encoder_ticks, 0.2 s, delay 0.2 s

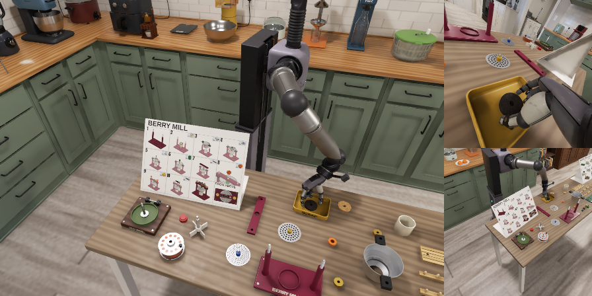R joints 118 63 16 105 70 79 18, 346 -453 18, 24 -34 -91, -82 -58 0, 36, tips 13 6 105, 12 73 105, 5 37 58, -8 34 52. Torso joints 807. Base. Camera 431 -1264 921, -39 66 -64, 86 50 -1
3386,2759,2228,3238,2848,2951,2251,36,13,6,105,12,73,105,5,37,58,-8,34,52,807,0,0,2048

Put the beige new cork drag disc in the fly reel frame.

3458,2744,2258,3306,2885,3039,2248,37,13,6,105,13,73,105,5,37,62,-8,34,55,807,0,0,2048
